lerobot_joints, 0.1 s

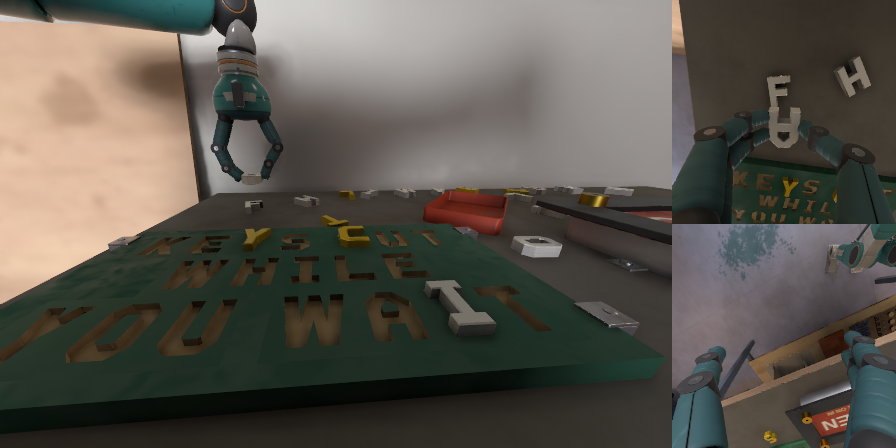R joints 110 137 -78 123 111 -92 -78, 287 -495 155, 0 -1 -100, 0 100 -1, 126, tips 0 -75 146, 12 74 147, -12 74 147. L joints 96 81 -60 98 -85 94 -18, 527 319 83, 0 0 -100, 52 -85 0, 29, tips 0 23 145, 12 -23 146, -12 -22 147. Torso joints 388. Base. Camera 184 31 133, 88 32 -34, 34 -94 0
{"right_j1.pos": 109.8, "right_j2.pos": 136.8, "right_j3.pos": -78.1, "right_j4.pos": 122.9, "right_j5.pos": 111.0, "right_j6.pos": -92.1, "right_j7.pos": -77.9, "right_grip.pos": 100, "right_thumb_x.pos": 0.0, "right_thumb_y.pos": -74.9, "right_thumb_z.pos": 145.6, "right_index_x.pos": 11.5, "right_index_y.pos": 73.7, "right_index_z.pos": 146.7, "right_middle_x.pos": -11.5, "right_middle_y.pos": 73.7, "right_middle_z.pos": 146.7, "left_j1.pos": 96.0, "left_j2.pos": 80.5, "left_j3.pos": -59.8, "left_j4.pos": 98.1, "left_j5.pos": -84.9, "left_j6.pos": 93.9, "left_j7.pos": -17.6, "left_grip.pos": 23, "left_thumb_x.pos": 0.0, "left_thumb_y.pos": 23.3, "left_thumb_z.pos": 145.1, "left_index_x.pos": 11.5, "left_index_y.pos": -22.8, "left_index_z.pos": 146.3, "left_middle_x.pos": -11.5, "left_middle_y.pos": -22.3, "left_middle_z.pos": 146.6, "t1.pos": 387.7, "forward.pos": 0.0, "left.pos": 0.0, "turn_left.pos": 0.0}

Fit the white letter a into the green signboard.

{"right_j1.pos": 109.8, "right_j2.pos": 136.8, "right_j3.pos": -78.2, "right_j4.pos": 122.9, "right_j5.pos": 110.9, "right_j6.pos": -92.0, "right_j7.pos": -77.9, "right_grip.pos": 100, "right_thumb_x.pos": 0.0, "right_thumb_y.pos": -74.9, "right_thumb_z.pos": 145.6, "right_index_x.pos": 11.5, "right_index_y.pos": 73.6, "right_index_z.pos": 146.8, "right_middle_x.pos": -11.5, "right_middle_y.pos": 73.6, "right_middle_z.pos": 146.8, "left_j1.pos": 96.5, "left_j2.pos": 80.4, "left_j3.pos": -59.9, "left_j4.pos": 105.1, "left_j5.pos": -84.1, "left_j6.pos": 93.5, "left_j7.pos": -30.8, "left_grip.pos": 11, "left_thumb_x.pos": 0.0, "left_thumb_y.pos": 11.2, "left_thumb_z.pos": 141.0, "left_index_x.pos": 11.5, "left_index_y.pos": -13.0, "left_index_z.pos": 143.3, "left_middle_x.pos": -11.5, "left_middle_y.pos": -11.5, "left_middle_z.pos": 143.6, "t1.pos": 388.3, "forward.pos": 0.1, "left.pos": -0.1, "turn_left.pos": 0.0}
